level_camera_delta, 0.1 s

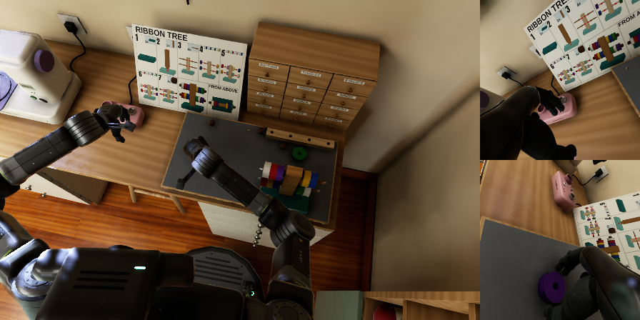R -140 1001 426, 16 98 14, -67 1 74, 58, tips 15 10 124, 23 83 126, 6 83 125, -10 40 66, -21 39 60. L -370 873 474, 0 100 0, 3 0 -100, 58, tips 15 -10 124, 24 -83 125, 6 -83 126, -10 -40 66, -21 -39 59. Base. Camera 1059, 0 92 39, 100 0 0

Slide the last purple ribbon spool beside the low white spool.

R499508499500500500501t500500500m500500500r500500500l500500500 L500500500500500500501t500500500m500500500r500500500l499500499 B500500500
